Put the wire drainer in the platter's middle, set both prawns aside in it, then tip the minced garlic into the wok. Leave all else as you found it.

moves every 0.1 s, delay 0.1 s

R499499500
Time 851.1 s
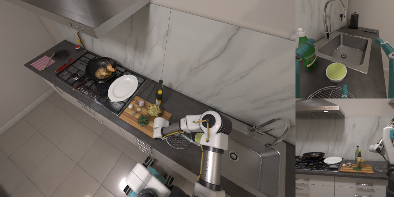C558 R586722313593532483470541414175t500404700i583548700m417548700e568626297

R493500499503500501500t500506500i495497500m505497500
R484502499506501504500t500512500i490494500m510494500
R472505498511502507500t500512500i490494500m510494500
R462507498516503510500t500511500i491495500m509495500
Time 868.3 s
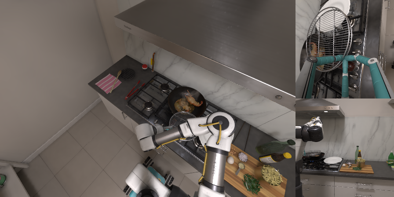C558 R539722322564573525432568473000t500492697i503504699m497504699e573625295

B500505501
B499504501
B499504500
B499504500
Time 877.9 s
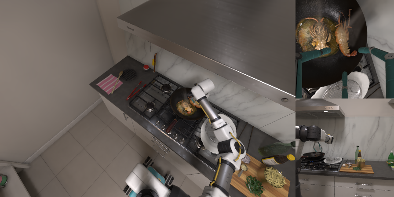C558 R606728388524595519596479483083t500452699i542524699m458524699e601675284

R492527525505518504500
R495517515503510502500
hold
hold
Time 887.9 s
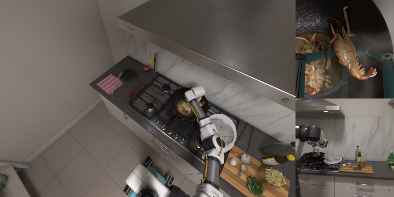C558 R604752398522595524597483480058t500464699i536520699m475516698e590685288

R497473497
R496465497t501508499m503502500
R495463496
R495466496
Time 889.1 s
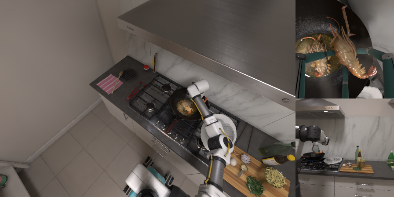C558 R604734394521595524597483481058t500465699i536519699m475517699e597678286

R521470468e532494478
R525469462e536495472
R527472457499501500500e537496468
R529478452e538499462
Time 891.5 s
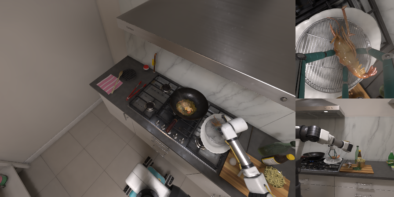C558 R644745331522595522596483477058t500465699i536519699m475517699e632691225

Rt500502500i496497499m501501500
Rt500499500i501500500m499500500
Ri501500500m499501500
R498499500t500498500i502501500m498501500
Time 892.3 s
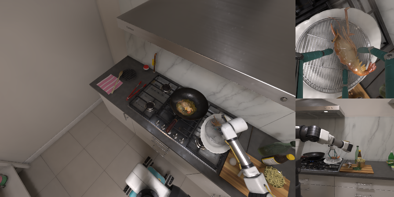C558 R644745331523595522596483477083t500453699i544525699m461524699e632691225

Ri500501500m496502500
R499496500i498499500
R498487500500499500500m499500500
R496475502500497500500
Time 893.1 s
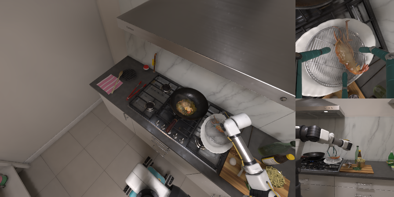C558 R638732337518596523598484488088t500450700i544525699m456525700e632686232

R459470545496483503500e489481551
R456477547496481504500e485482552
R455483549496480504500e481483552
R454489550496479504500e476486553
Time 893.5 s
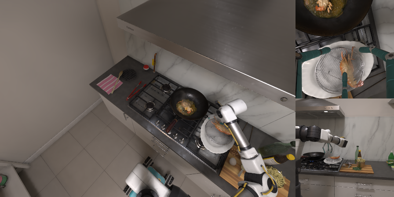C558 R624723352509597521599489510088t500450700i544525699m457525700e627680250

R454494550496479504500e472486554
R454497551496479504500
R454502550496480504500
R455508550497482504500
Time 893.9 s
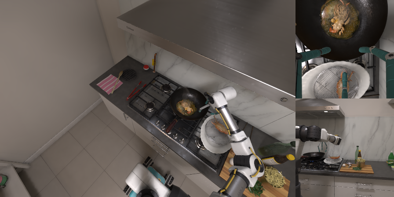C558 R608723369499599516594495534088t500450700i544525699m457525700e617675269

R457517547497485503500
R460525544498489502500
R466529536499492501500
R473527528
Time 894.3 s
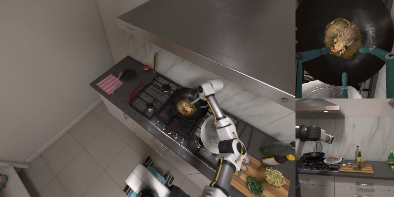C558 R595730384494599512588500548088t500450700i544525699m457525700e601673284

R483518516
hold
hold
hold
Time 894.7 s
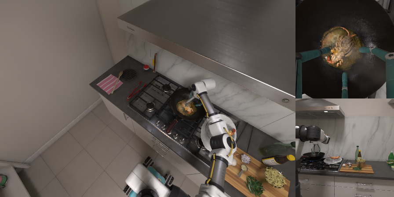C558 R591735388494599512587499550088t500450700i544525699m457525700e597674287

hold
hold
R498508500500499500500t500496500i503502500m496502500
R497517500
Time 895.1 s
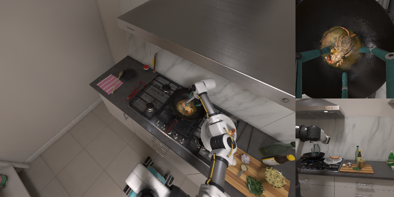C558 R591736388493599513587499550089t500449700i544526699m456526700e597675287

R497529500e494511502
R496535501500499500500e493512502
R496535501500499500500i501500500
R497531501
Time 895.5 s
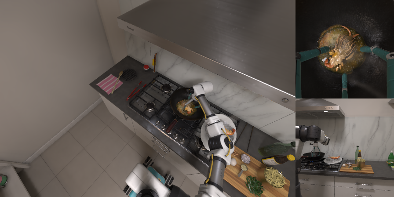C558 R591747389493599512586500551095t500446700i546527699m453527700e595679287

R497522501
R498514501
R498508500
hold
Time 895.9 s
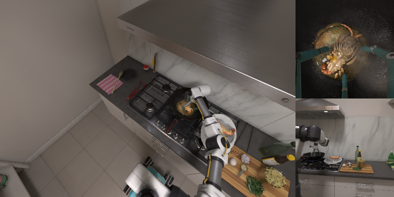C558 R590753389493599512586500551095t500446700i547527699m453527700e593682288

hold
hold
hold
Rt500505500i496498500m504497500
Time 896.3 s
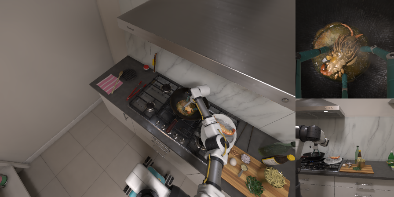C558 R590754389493599512586500551095t500446700i547527699m453527700e593682288

hold
Rt500505500i496498500m504498500
Rt500505500i496498500m505498500
Rt500505500i496498500m504498500
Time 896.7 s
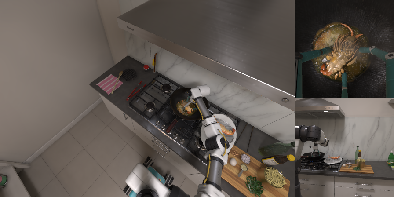C558 R590754389493599512586500551084t500453700i542524699m458524700e593682288

Rt500505500i496497500m504497500
Rt500505500i496497500m504497500
Rt500505500i496498500m504498500
Rt500505500i496498500m505498500
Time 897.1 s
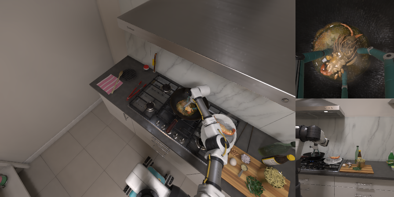C558 R590754389493599512586500551072t500459700i538522699m463521700e593682288

Rt500505500i496498500m504498500
Rt500500499i496497500m504497500
Rt500499500i501500500m504497500
Ri501500500m504497500
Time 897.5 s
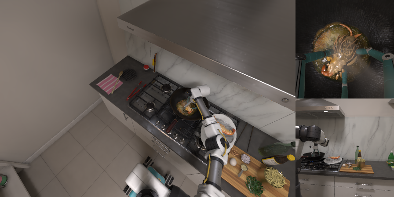C558 R590754389493599512586500551065t500460699i535521700m468518700e593682287

Rm505498500
Rm505498500
Rm505498500
Rm505497500
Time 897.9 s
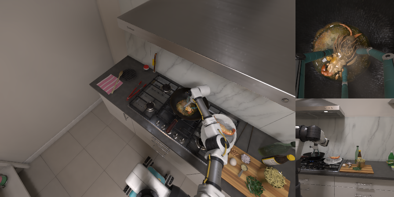C558 R590754389493599512586500551062t500460700i536521700m474515700e593682288

Rm504497500
Rm504497500
Rm505497500
Rt500502499i498498499m502498499
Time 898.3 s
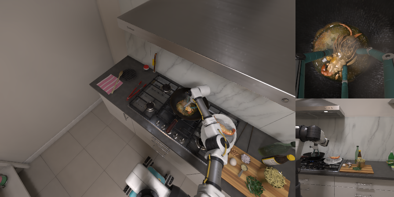C558 R590754389493599512586500551059t500460700i536521700m478513700e593682288

Rt500507499i492495499m506496498
Rt500512498i487492498m511493496
R498498499t500513498i487492498m512492496
Ri489492498m510492496
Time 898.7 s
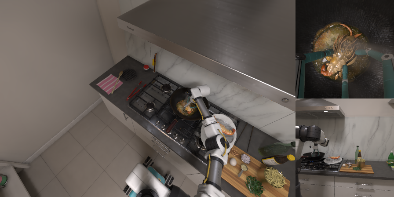C558 R590754389493599512586500551052t500462699i532520699m481512699e593682287

Rm510491496
Ri493492498
Rm509490496
hold
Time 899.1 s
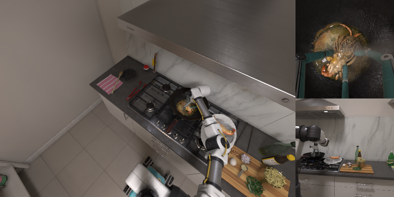C558 R590753389493599512586500551050t500463699i530518698m482512699e593682287

hold
hold
Ri494493499m508489496
R498500498
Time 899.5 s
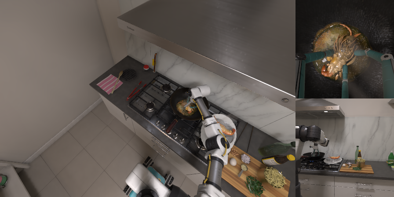C558 R590753389493599512586500551050t500463699i530518698m482512699e593682287

hold
hold
hold
R498496499
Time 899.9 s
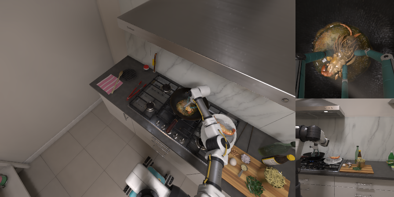C558 R590754389493599513586500551050t500463699i530518698m482511699e593682287

R498492499
R498483499
R498474500t500510498i497494499m507489497
R498466500
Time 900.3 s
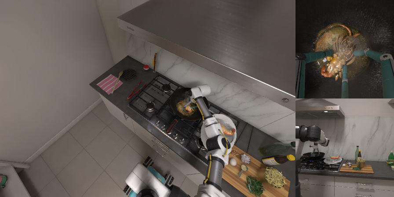C558 R590750389493599512586500551048t500463699i529516698m482511698e594680287

R498463500
R498465499i497496499m506488497
R498471499
R499481499
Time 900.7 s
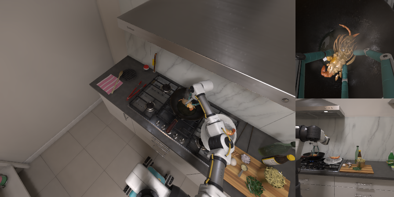C558 R590738389493599512586500551048t500462699i529516698m482510699e595676288

hold
hold
hold
R503491492500498500500
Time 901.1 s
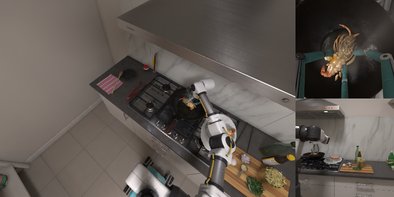C558 R590736389493599512586500551048t500462699i529516698m482510699e595675288

R509483484500497500500e519494488
R517474474500495500500
R523469466500494500500
R527468460500492500500
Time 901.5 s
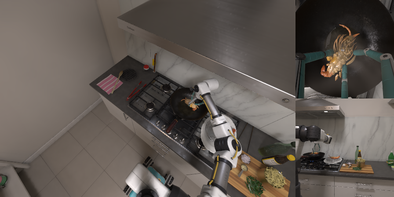C558 R595730381493599512583500555048t500462699i529516698m482510699e604673281

R530471455500491500500
R533478451499491501500
R536485448499491501500e537500457
R538491445499490500500e536501453
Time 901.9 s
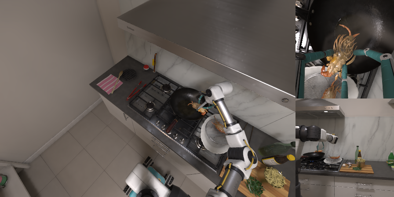C558 R606722366491599511577500563048t500462699i529516698m482510699e618673268

R539495444499490500500e533503451
R538499443499490500500e530504449
R538502444499491500500i498496499
R536508447500492500500
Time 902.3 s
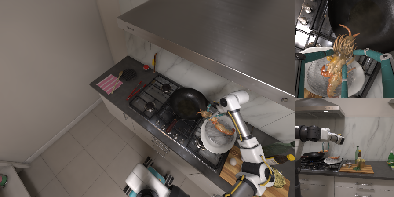C558 R620721347490599510569500572048t500462699i529516698m482510699e628674251

R534514450500493500500
R530524455499495500500
R526531461499497500500
R523537466
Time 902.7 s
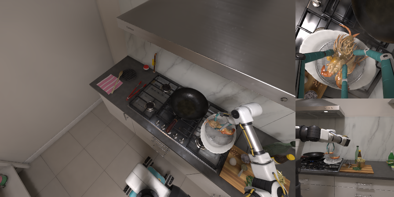C558 R631729331489599510564500577048t500462699i529516698m482510699e634678235

R519538471
R513534479
R506528488i499496500m507490497
R501520495
